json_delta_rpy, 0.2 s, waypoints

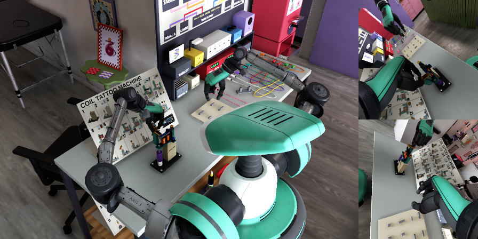R 423 -366 1120, 0 0 -100, 59 81 0, 15, tips 15 26 125, 15 68 125, 6 43 74, -10 40 66, -21 39 59. L 485 -75 1103, 0 0 -100, 19 98 0, 3, tips 15 -34 125, 16 -60 126, 7 -43 74, -10 -40 66, -21 -39 60. Base. Camera -223 566 1950, 51 -56 -65, -74 -67 0

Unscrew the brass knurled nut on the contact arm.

{"right": {"position": {"x": 0.0, "y": 0.1, "z": 0.1}, "thumb": {"thumb_x": -0.1, "thumb_y": -0.4, "thumb_z": 0.0}, "index": {"index_x": -0.1, "index_y": 0.4, "index_z": -0.1}, "middle": {"middle_x": -0.1, "middle_y": 0.1, "middle_z": 0.2}, "ring": {"ring_x": 0.0, "ring_y": -0.1, "ring_z": -0.2}, "little": {"little_x": 0.3, "little_y": 0.2, "little_z": -0.6}}, "left": {"position": {"x": 0.0, "y": 0.0, "z": -0.3}, "rotation": {"roll": 0.0, "pitch": 0.0, "yaw": 2.5}, "grip": 0.00, "thumb": {"thumb_x": 1.0, "thumb_y": -10.0, "thumb_z": -4.0}, "index": {"index_x": 1.0, "index_y": 8.7, "index_z": -3.1}, "middle": {"middle_x": 0.0, "middle_y": 0.0, "middle_z": -3.0}, "ring": {"ring_x": 0.0, "ring_y": 0.0, "ring_z": -3.0}, "little": {"little_x": 0.0, "little_y": 0.0, "little_z": -3.0}}, "base": {"forward": 0.1, "left": 0.0, "turn_left": 0.0}}
